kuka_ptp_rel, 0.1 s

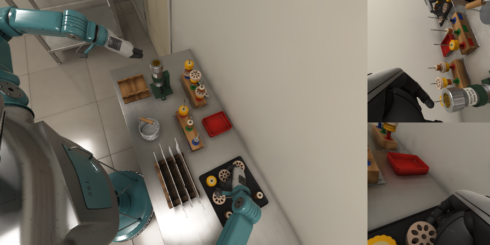R joints 50 42 -52 75 79 -49 -5, 566 -227 19, -13 28 -95, 90 43 0, 36, tips 16 11 124, 15 80 126, 6 44 74. L joints 31 90 -19 131 68 -45 -24, 474 349 272, 58 32 -74, -50 87 -1, 14, tips 15 -26 125, 16 -67 126, 6 -44 74. Torso joints 323. Base. Camera 317 -204 822, 26 32 -91, 84 -53 5

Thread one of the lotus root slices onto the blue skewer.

R: GRIP(34.2)
R: SET_thumb({thumb_x 0.0, thumb_y -2.7, thumb_z 0.0})
R: SET_index({index_x 0.0, index_y 1.8, index_z 0.0})
L: GRIP(14.4)
